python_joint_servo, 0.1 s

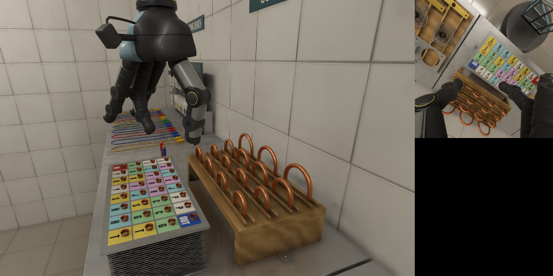R joints 33 53 10 115 -34 14 -119, 572 -234 272, 0 -1 -100, -58 82 0, 78, tips 0 -58 176, 30 119 162, 0 43 178, -30 119 162. Torso joints 931. Camera 512 -628 382, 31 89 -32, 94 -33 -2
arm.servo_j([0.568, 0.927, 0.167, 2.011, -0.597, 0.249, -2.071])
arm.gripper.move(0.078)
arm.move_thumb(0.000, -0.058, 0.176)
arm.move_index(0.030, 0.119, 0.162)
arm.move_middle(0.000, 0.043, 0.178)
arm.move_ring(-0.030, 0.119, 0.162)
torso.move(0.931)

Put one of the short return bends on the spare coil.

arm.servo_j([0.520, 0.955, 0.182, 1.981, -0.638, 0.260, -2.101])
arm.gripper.move(0.059)
arm.move_thumb(0.000, -0.049, 0.176)
arm.move_index(0.030, 0.124, 0.157)
arm.move_middle(0.000, 0.031, 0.178)
arm.move_ring(-0.030, 0.124, 0.157)
